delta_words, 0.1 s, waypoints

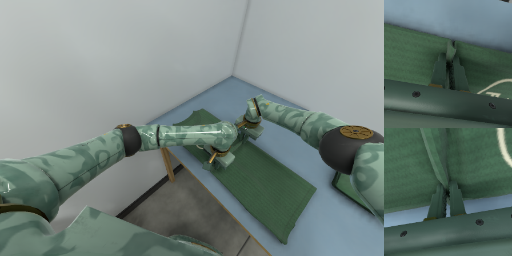R 244 551 405, 1 100 0, -67 1 74, 8. L 99 552 275, 1 100 0, -66 1 75, 8. Base. Head 17 49. Camera 1388, 0 75 66, 100 0 0

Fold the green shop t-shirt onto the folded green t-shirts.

R down 1 near 1 tipaway 0 close 2 L left 1 down 1 cw 1 close 4 B500500500
